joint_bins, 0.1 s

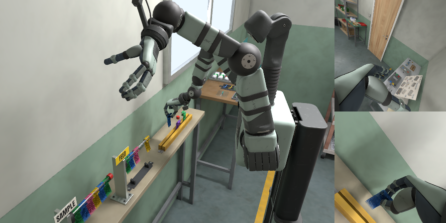R joints 144 10 -26 132 -17 35 -13, 460 -352 1028, 17 -5 -98, 95 -25 18, 14, tips 13 25 104, 20 52 105, 5 52 105, -8 36 47. L joints 169 -9 -14 60 75 -53 72, 441 419 1549, 79 44 -43, 60 -71 36, 81, tips 13 10 103, 18 -89 104, 3 -89 105, -11 -90 102. Torso joints 813. Base. Camera 226 963 1774, 16 -86 -48, -98 -19 1

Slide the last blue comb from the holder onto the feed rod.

126 110 143 126 144 121 158 2 128 128 128 128 128 128 128 128 128 128 128 128 128 128 128 128 128 128 128 255 128 128 128 128 128 128 128 128 128 128 128 128 128 128 128 128
